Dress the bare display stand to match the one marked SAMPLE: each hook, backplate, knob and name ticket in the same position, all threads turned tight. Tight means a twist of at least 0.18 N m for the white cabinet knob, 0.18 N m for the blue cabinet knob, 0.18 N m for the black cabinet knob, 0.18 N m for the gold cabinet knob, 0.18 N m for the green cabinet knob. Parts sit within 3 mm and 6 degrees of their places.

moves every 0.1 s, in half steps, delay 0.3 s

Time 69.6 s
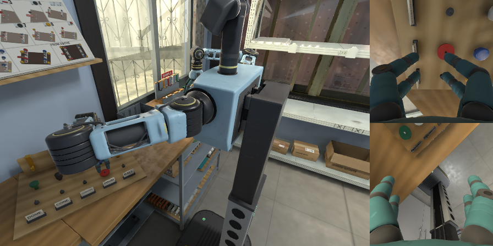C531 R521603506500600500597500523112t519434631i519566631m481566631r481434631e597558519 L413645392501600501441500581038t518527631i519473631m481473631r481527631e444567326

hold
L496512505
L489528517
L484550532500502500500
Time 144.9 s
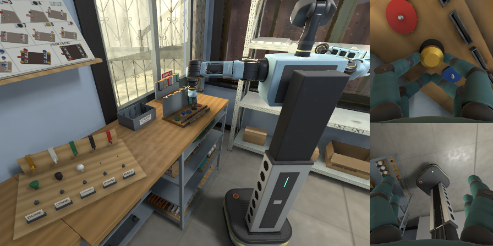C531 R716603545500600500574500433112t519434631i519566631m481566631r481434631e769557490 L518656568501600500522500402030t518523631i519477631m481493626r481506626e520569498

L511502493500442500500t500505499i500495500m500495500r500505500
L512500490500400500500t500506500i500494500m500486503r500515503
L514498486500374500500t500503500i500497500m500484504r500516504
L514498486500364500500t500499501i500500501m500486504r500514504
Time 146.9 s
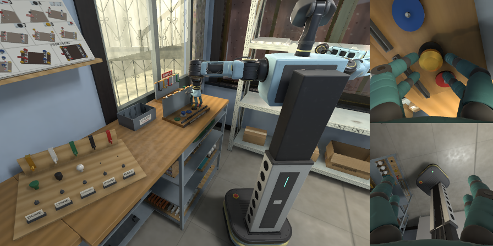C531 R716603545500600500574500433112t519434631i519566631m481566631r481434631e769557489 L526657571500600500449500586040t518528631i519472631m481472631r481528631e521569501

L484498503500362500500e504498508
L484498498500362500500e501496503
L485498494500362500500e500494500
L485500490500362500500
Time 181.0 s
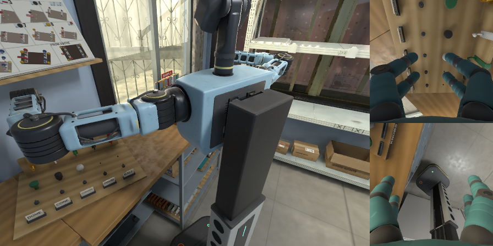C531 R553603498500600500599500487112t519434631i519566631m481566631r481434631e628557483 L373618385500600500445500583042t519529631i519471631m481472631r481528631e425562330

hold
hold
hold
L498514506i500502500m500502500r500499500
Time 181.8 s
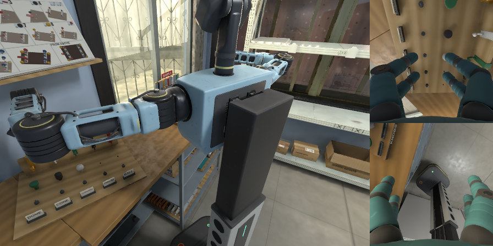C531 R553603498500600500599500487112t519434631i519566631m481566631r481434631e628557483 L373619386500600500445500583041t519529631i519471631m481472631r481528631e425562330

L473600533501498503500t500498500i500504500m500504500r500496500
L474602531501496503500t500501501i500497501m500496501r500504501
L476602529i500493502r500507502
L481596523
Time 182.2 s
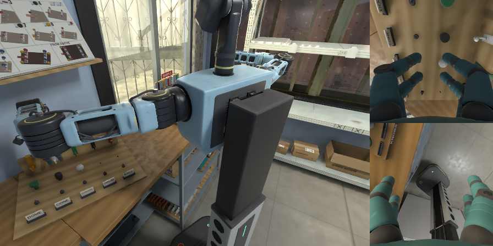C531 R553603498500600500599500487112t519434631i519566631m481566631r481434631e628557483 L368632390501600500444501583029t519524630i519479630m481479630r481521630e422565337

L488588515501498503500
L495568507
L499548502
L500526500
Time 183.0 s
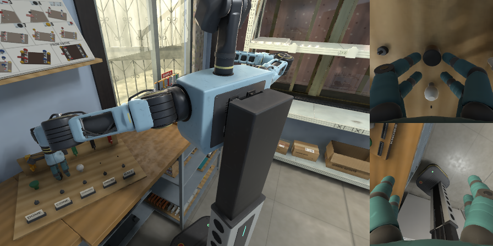C531 R553603498500600500599500487112t519434631i519566631m481566631r481434631e628557483 L363661396500600500442500582032t519524631i519476631m481476631r481524631e419575354

hold
Lt500495500i500505500m500505500r500495500
hold
Lt500495500i500505500m500505500r500495500
Lt500499500i500505500m500505500r500495500
Lt500496499i500506498m500504499r500496499
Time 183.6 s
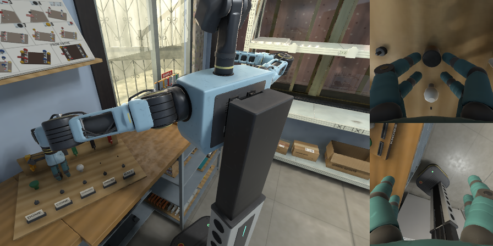C531 R553603498500600500599500487112t519434631i519566631m481566631r481434631e628557483 L363661396500600500442500582031t519524631i519477631m481476631r481524631e419575354

Lt500491497i500513495m500511496r500489496
Lt500486495i500519492m500516493r500484493
Li500519492m500515493r500485493
L503496499t500485495i500521492m500511496r500489496
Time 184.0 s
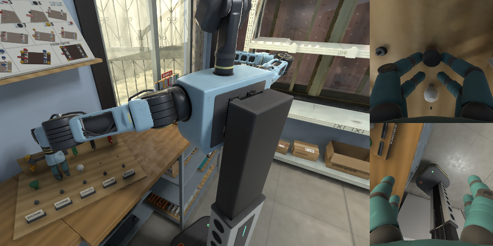C531 R553603498500600500599500487112t519434631i519566631m481566631r481434631e628557483 L363661396500600500442500582024t519521631i519480632m481482631r481517631e419575354

L503482499t500486495m500506498r500494498
L503462499
L504434501500498500500r500494497
L509414505500492500500
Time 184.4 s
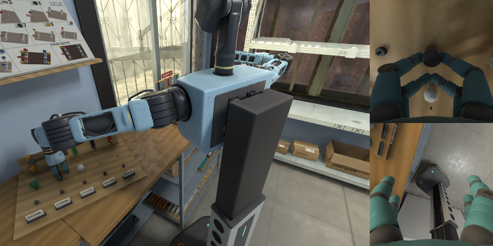C531 R553603498500600500599500487112t519434631i519566631m481566631r481434631e628557483 L363661396500600500442500582022t519519631i519481631m481494626r481506626e419575354

L528414523500464500500
L548428542500430500500
L564452558498406499500e498480499
L571472567499394497500
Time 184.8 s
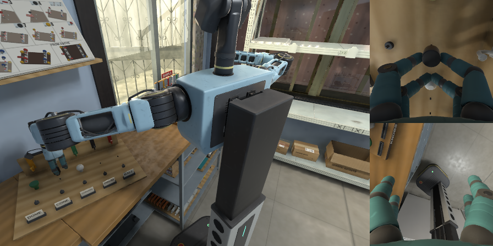C531 R553603498500600500599500487112t519434631i519566631m481566631r481434631e628557483 L363652397500600500441500581022t519519631i519481631m481494627r481506627e419571350

L576484571501390498500
L576488571501388498500
L576488571501388498500
L576488571501388498500
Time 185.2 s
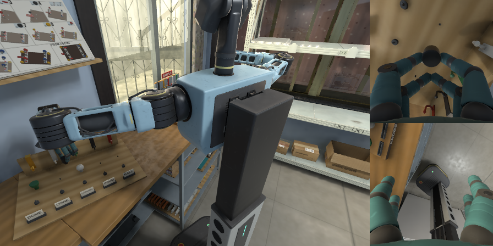C531 R553603498500600500599500487112t519434631i519566631m481566631r481434631e628557483 L372642406499600500409499542022t519519631i519481631m481494627r481506627e419568348

L576488569500388500500
L576488569500388500500
L575488569501390498500e495500547
L570490565501396498500e496500550
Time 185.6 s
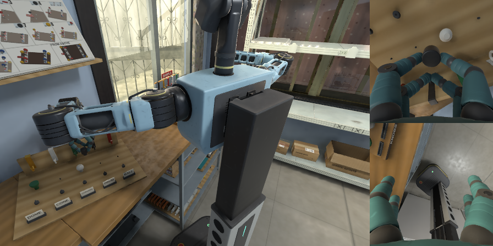C531 R553603498500600500599500487112t519434631i519566631m481566631r481434631e628557483 L386640419500600500404500474022t519519631i519481631m481494627r481506627e418568352

L559490554503412499500e497498542
L545492540502432501500
L528494523502460501500
L512496509500482500500
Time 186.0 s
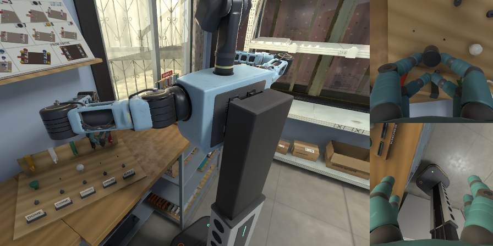C531 R553603498500600500599500487112t519434631i519566631m481566631r481434631e628557483 L399638432500600499442499419022t519519631i519481631m481494627r481506627e417568359

hold
hold
L501500498501500498500
hold
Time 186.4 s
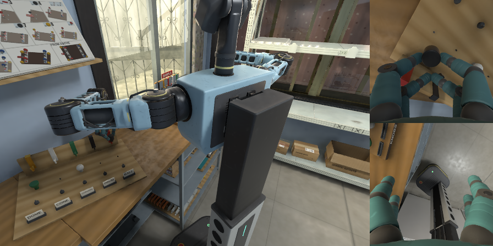C531 R553603498500600500599500487112t519434631i519566631m481566631r481434631e628557483 L404637438499600500470499405022t519519631i519481631m481494627r481506627e417568363

hold
hold
hold
L501498496
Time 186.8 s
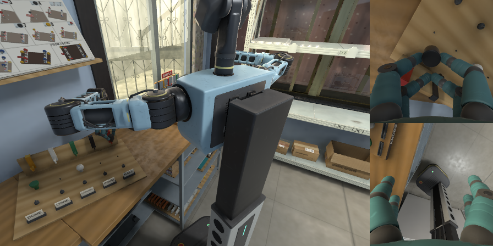C531 R553603498500600500599500487112t519434631i519566631m481566631r481434631e628557483 L404637438500600500470500405022t519519631i519481631m481494627r481506627e417568363

L500498496
hold
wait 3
B501495493
B503487482
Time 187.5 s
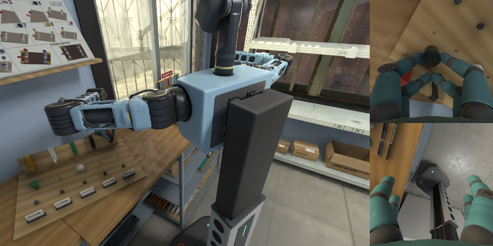C531 R553603498500600500599500487112t519434631i519566631m481566631r481434631e628557483 L404637437500600500470500405022t519519631i519481631m481494627r481506627e417568363

B505478469
L511496506499500502500 B507469458
B509461447
B510455438
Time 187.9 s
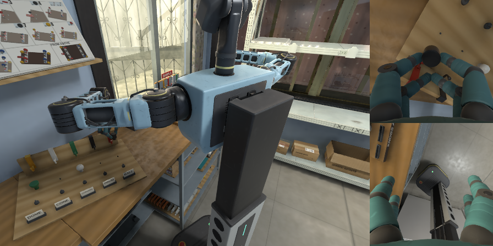C531 R559603500500600500599500484112t519434631i519566631m481566631r481434631e632557482 L408638444501600500467500406022t519519631i519481631m481494627r481506627e418568368

B510450431
B510447427
B511445425
B511445425
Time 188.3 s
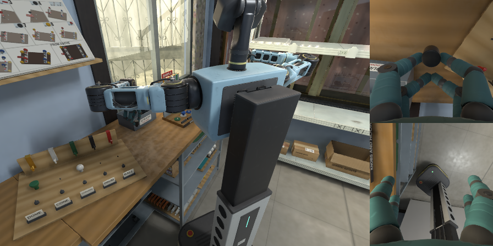C531 R591604510500600500594500467112t519434631i519566631m481566631r481434631e658557479 L433637480500600500451500413022t519519631i519481631m481494627r481506627e428568400

B510447427
B509451431
B509455438
B508461447
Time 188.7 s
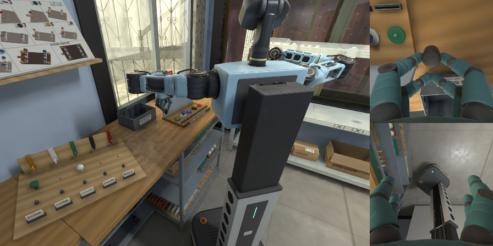C531 R636603512500600500585500447112t519434631i519566631m481566631r481434631e693557468 L475637519500600500433500426022t519519631i519481631m481494627r481506627e452568441

B507469457
Lt500487496i500522491 B505478468
B503487481
hold
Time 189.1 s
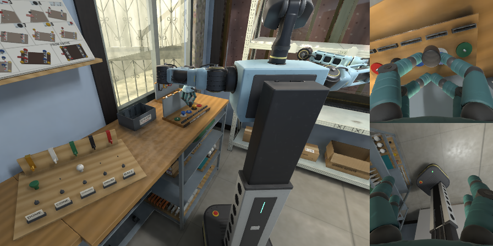C531 R672604507499600500574500433112t519434631i519566631m481566631r481434631e721557453 L515637543499600500421499439022t519519631i519481631m481494627r481506627e479568472

hold
hold
hold
hold
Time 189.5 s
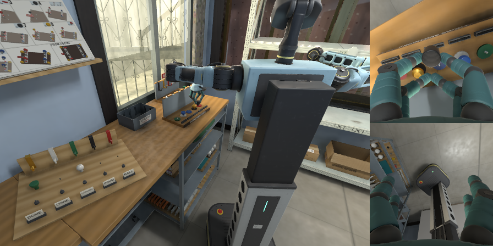C531 R680603505499600500571500429112t519434631i519566631m481566631r481434631e729557446 L525637548500600500418500443022t519519631i519481631m481494627r481506627e489568481

L492500510
L475504521
L454508536
L441514548
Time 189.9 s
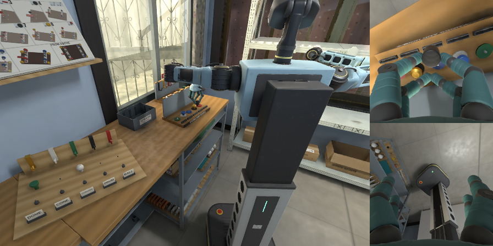C531 R679603505500600500571500429112t519434631i519566631m481566631r481434631e729557446 L524637548500600500418500443022t519519631i519481631m481494627r481506627e489568481

L436520557
L439526554
L455530541
L472534524
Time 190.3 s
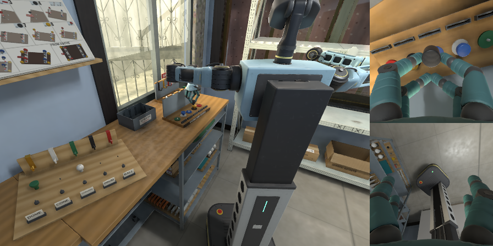C531 R679603505500600500571500429112t519434631i519566631m481566631r481434631e729557446 L516639555500600499418500443022t519519631i519481631m481494627r481506627e491569483

L486524508
hold
hold
hold
